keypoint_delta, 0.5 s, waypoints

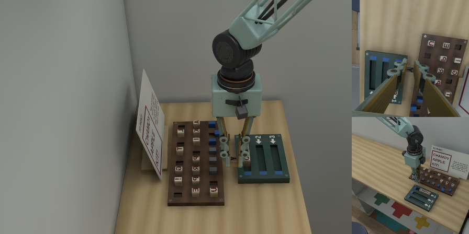R 102 886 984, -1 100 -1, -100 -1 4, 19. Base. Camera 1850, -4 60 80, 100 6 0

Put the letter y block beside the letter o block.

R538515519496500501511501501 B500500500
